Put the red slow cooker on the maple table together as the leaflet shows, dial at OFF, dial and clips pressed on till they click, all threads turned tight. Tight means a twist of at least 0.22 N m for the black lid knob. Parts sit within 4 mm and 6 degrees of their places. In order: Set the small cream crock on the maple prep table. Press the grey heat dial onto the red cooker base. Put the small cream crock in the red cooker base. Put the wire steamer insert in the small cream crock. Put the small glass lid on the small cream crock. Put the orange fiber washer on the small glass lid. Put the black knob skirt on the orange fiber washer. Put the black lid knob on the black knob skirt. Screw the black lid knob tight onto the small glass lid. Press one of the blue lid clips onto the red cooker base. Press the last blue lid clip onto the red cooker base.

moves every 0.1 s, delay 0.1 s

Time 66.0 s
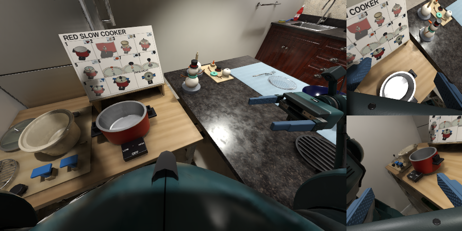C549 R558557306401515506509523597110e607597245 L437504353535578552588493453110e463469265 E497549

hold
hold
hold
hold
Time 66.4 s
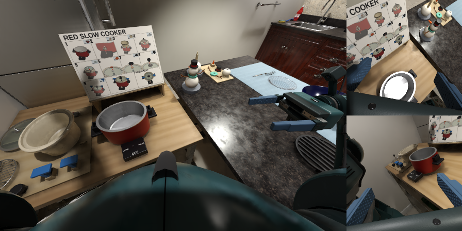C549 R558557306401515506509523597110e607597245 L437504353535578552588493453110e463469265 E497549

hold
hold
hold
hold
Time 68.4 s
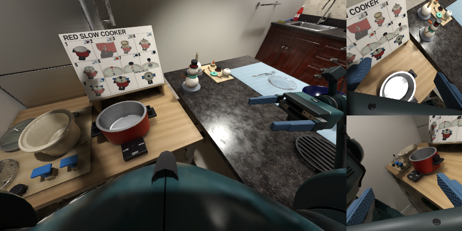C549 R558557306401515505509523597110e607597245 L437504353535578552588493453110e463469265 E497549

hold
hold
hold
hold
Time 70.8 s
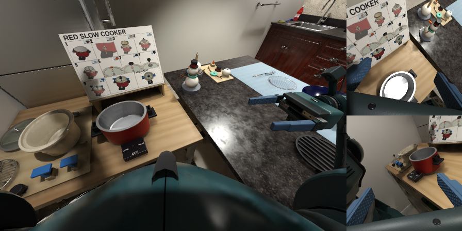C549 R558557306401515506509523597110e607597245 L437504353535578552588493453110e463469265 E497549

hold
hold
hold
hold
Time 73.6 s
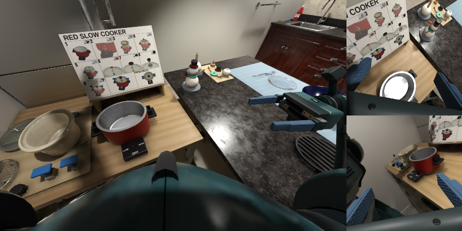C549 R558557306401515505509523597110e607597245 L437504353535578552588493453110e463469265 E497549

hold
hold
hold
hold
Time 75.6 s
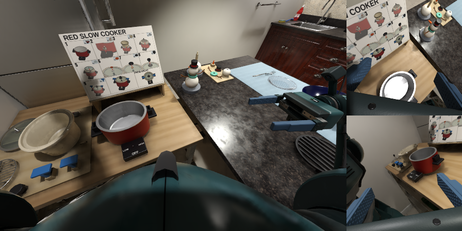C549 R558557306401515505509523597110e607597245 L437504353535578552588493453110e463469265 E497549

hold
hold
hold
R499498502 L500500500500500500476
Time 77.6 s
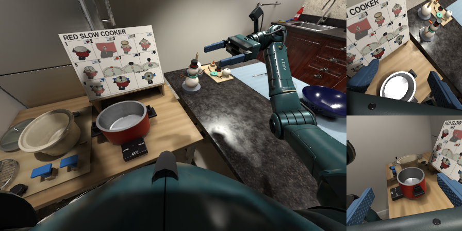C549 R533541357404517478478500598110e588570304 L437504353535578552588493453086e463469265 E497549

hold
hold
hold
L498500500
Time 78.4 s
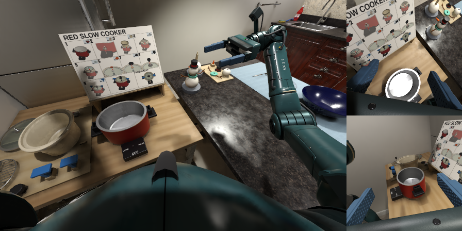C549 R533541357404517479478500598110e588570303 L429502352523584550592499460086e463470267 E497549

L439484485490480520500
L432475478489475525500e495505513
L429465469488470528500e494506514
L430452461489466532500e494508516
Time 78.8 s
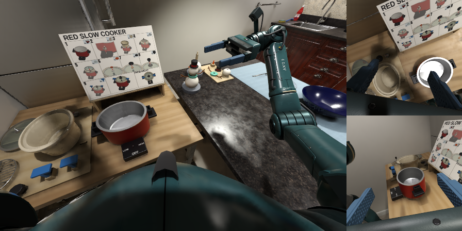C549 R533541357404517479478500598110e588570303 L400492343476590535596528493086e460473273 E497549

L439440455490463536500e496511518
L453429452491462539500e496512519
L471422453493464540500e496512519
L490421458495467540500e496512518
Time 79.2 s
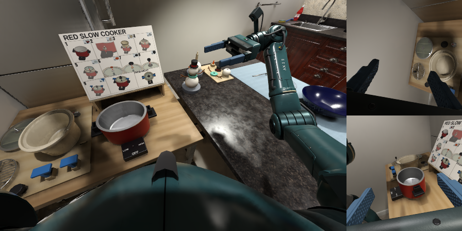C549 R533541357404518479478500598110e588570303 L379463323423563496559574531086e458477281 E497549

L507424466495470540500e497513516
L520433475496475537500e497512514
L527445483497480532500
L528458490498485526500
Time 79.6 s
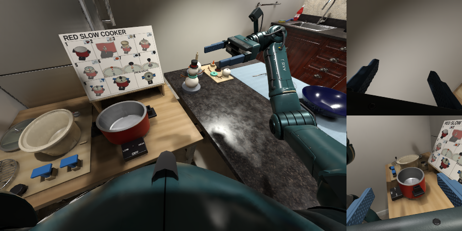C549 R533541357404517479478500598110e588570303 L386434311409515461499592539086e456482287 E497549

L522472495498490518500
L512486498499495510500
L504495499
hold
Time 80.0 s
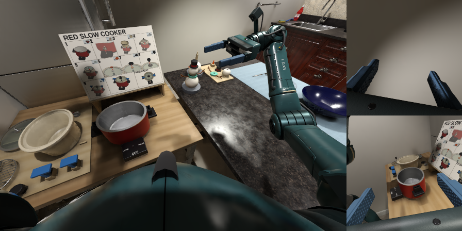C549 R533541357404517479478500598110e588570303 L392427310412499453479591537086e456484289 E497549

hold
hold
hold
hold
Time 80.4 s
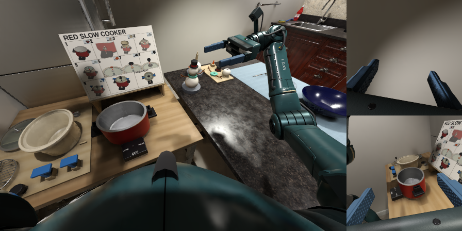C549 R533541357404517479478500598110e588570303 L392427310412499453479591537086e456484289 E497549

hold
hold
hold
hold
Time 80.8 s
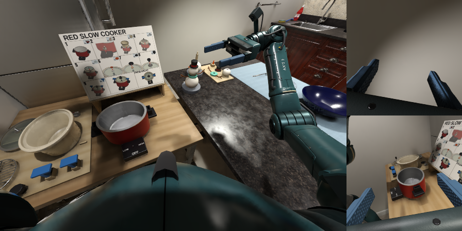C549 R533541357404517479478500598110e588570303 L392427310412499453479591537086e456484289 E497549

hold
hold
hold
hold
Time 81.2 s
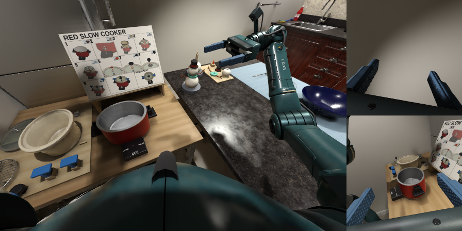C549 R533541357404517479478500598110e588570303 L392427310412499453479591537086e456484289 E497549

hold
hold
hold
hold
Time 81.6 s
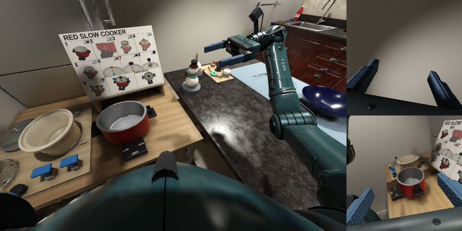C549 R533541357404517479478500598110e588570303 L392427310412499453479591537086e456484289 E497549

hold
hold
hold
hold
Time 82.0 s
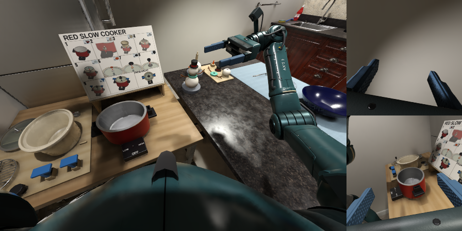C549 R533541357404517479478500598110e588570303 L392427310412499453479591537086e456484289 E497549

L498500497500498501500
L494500493500495501500
L490500488500492501500
L486500482500489502500
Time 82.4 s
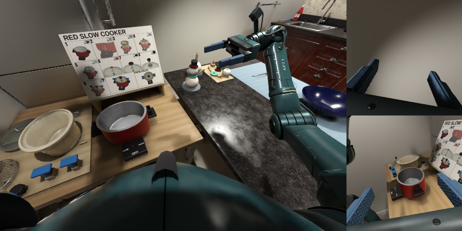C549 R533541357404517479478500598110e588570303 L390426307415498447476590535086e453484289 E497549

L484500476500486504500
L482500471500482505500
L483500467499479506500
L485499463498476507500
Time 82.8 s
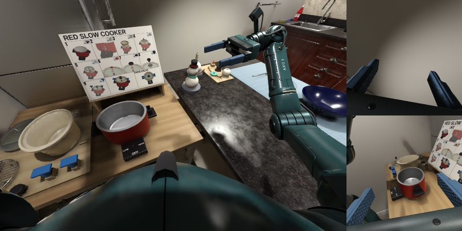C549 R533541357404517479478500598110e588570303 L382426295432492427461588527086e447486292 E497549

L490497461498473509500
L496497460497471510500
L503496461494469512500e470515510
L512494464492466514500e467519510
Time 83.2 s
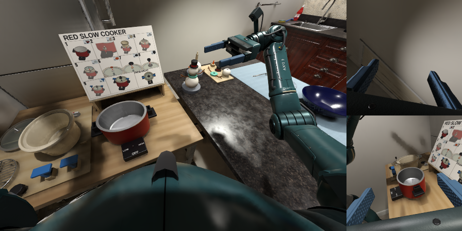C549 R533541357404517479478500598110e588570303 L380425277471480406442581501086e435491296 E497549

L521493471490465516500e465519508
L529493480488464517500e464520505
L537494491486463519500e462522502
L543496504483462520500e462523500
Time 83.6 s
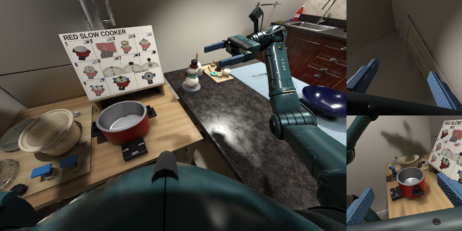C549 R533541357404517479478500598110e588570304 L392422268530464411435561454086e420499298 E497549

L546500519481462521500e462524497
L547507535478462522500e462525495
L546516549476462523500e463527492
L541526561474463524500e464527488
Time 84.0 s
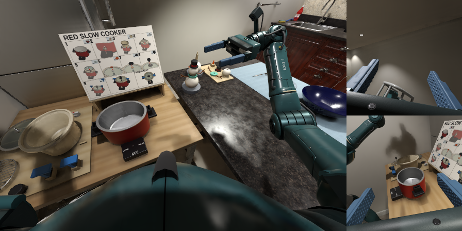C549 R533541357404517479478500598110e588570304 L412425281582462457462520410086e404511296 E497549

L534538571472463524500e465527485
L524551577471464523500e465527482
L513564579470465523500e467526479
L502576578470467523500e470524477
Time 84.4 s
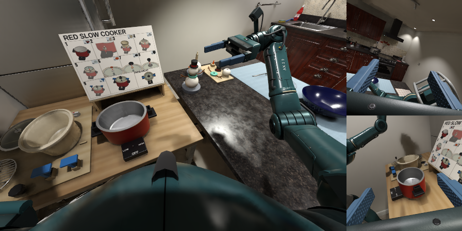C549 R533541357404517479478500598110e588570304 L423446314598490519516473405086e389522289 E497549

L492586571470469523500e472523474
L481594562469470523500e475520473
L472599549470472522500e477519471
L465602537471474521500e479516470
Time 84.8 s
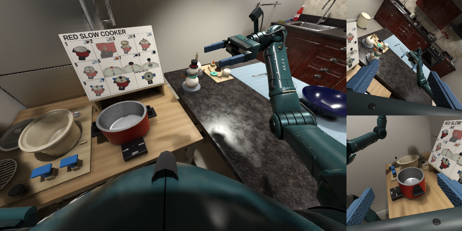C549 R533541357404517479478500598110e588570303 L416486341576538553565450442086e378532277 E497549

L461602523472476521500e482514471
L458599510473478520500e484512470
L457594499475481518500e486510472
R500500500 L457586488476483517500e488507473
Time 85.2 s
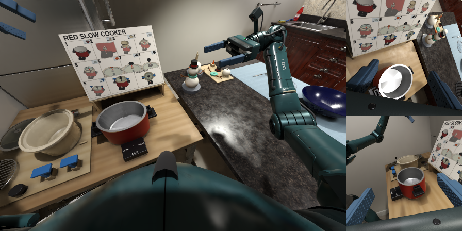C549 R533541357404517479478500598110e588570303 L399529347541577549591459488086e371537264 E497549

L459578480478485516500e490504474
L462570475480487515500e492503475
L467561472482489513500e494503479
L471552471484491511500e495502481
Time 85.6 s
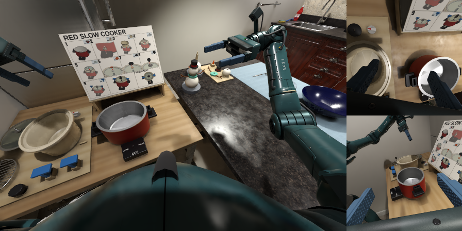C549 R533541357404517479478500598110e588570303 L382560337514595528597481517086e367539253 E497549

L475543472486493509500e496501484
L479534474488494508500e497500487
L484526478490496506500
L489518483493497504500
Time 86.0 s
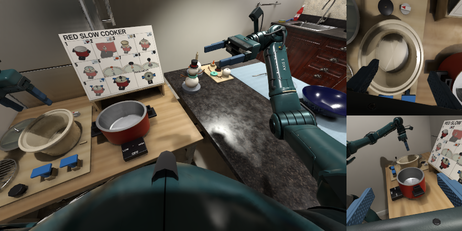C549 R533541357404517479478500598110e588570304 L373576325501599511596496528086e366539247 E497549

L494511489496498503500
L497505495
hold
L500500500
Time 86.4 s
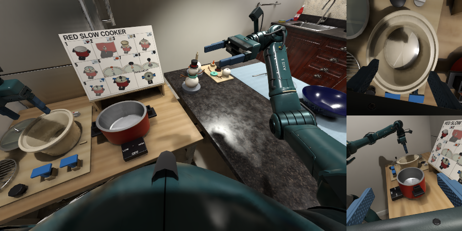C549 R533541357404517479478500598110e588570304 L371579323498600507596500529086e366539245 E497549

hold
L500500500
hold
hold
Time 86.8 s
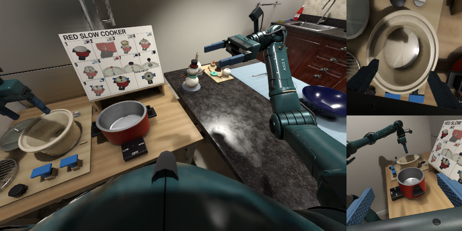C549 R533541357404517479478500598110e588570304 L371579322498600507596500529086e366539245 E497549

hold
hold
hold
hold
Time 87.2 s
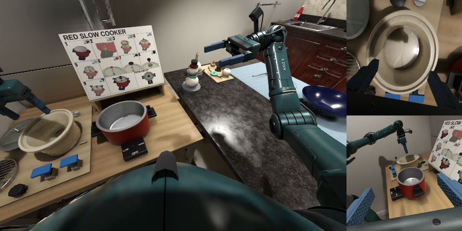C549 R533541357404517479478500598110e588570304 L371579322498600507596500529086e366539245 E497549

hold
hold
hold
hold
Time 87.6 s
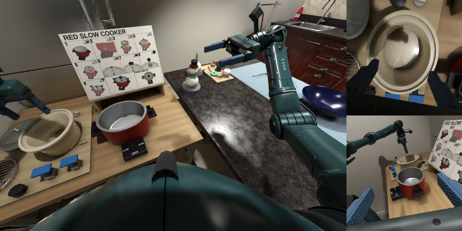C549 R533541357404517479478500598110e588570304 L371579323498600507596500529086e366539245 E497549

hold
hold
hold
hold
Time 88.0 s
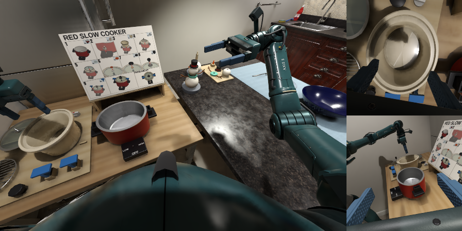C549 R533541357404517479478500598110e588570304 L371579323498600507596500529086e366539245 E497549

hold
hold
hold
hold
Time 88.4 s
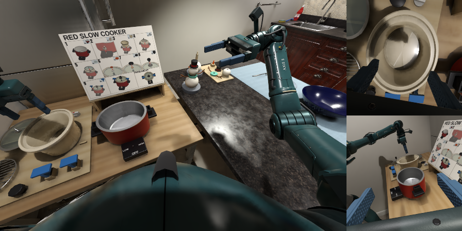C549 R533541357404517479478500598110e588570304 L371579323498600507596500529086e366539245 E497549

hold
E510500
E534500
E567500
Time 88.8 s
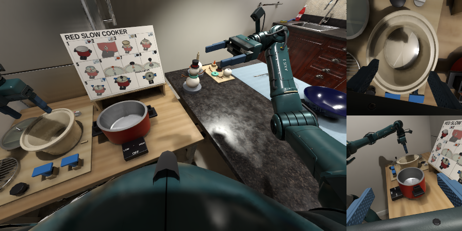C549 R534541356404517479479500598110e589570303 L372579324498600507596500529086e366539246 E500549

E600500
E623500
E633500
E628500
